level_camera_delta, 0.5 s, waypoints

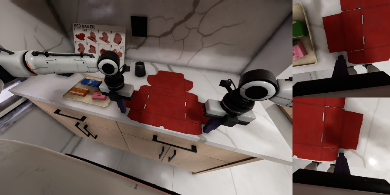R 267 415 186, -1 100 1, 97 1 -26, 0. L -116 415 290, 0 100 0, 97 0 -26, 0. Base. Head 16 48. Camera 1347, 0 74 67, 100 0 0

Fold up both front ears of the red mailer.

R489502504499500499501 L520501492500500501501 B500500500
